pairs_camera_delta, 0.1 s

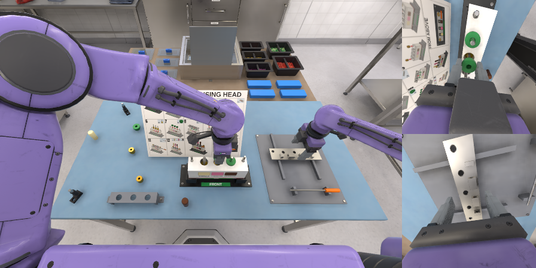R 419 65 720, 0 58 82, -1 82 -58, 72. L 62 77 590, 0 57 82, 0 82 -57, 34. Base. Head 0 55. Camera 692, 0 -58 -82

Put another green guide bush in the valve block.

R: position x=+0 y=+0 z=+0 | L: position x=+0 y=+14 z=+21 grip=-33 | base forward=+0 left=+0 turn_left=+0.0 | head pan=+0.0 tilt=-0.2
